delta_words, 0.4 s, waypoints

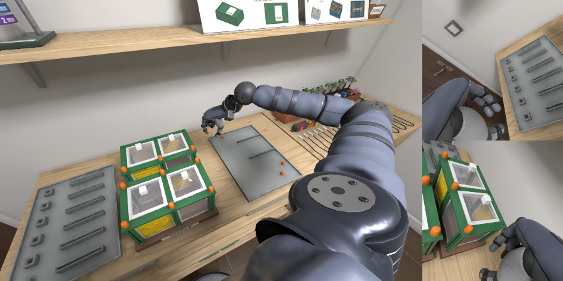R 2 425 491, -2 100 1, -92 -3 39, 17, tips 15 25 125, 15 69 125, 7 43 72, -10 40 66, -21 39 60. L -520 343 -23, 0 100 0, 62 0 -78, 18, tips 15 -30 124, 24 -63 125, 6 -64 126, -10 -40 66, -22 -39 59. Base. Head -38 44. Camera 694, 0 69 72, 100 0 0

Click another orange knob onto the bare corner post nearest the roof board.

R right 146 down 14 away 17 tipnear 1 cw 23 close 1t500500500i500499500m500500501r500500500l500500500 L right 0t500500500i500500500m500499500r500499499l500500500 B500500500 E500500
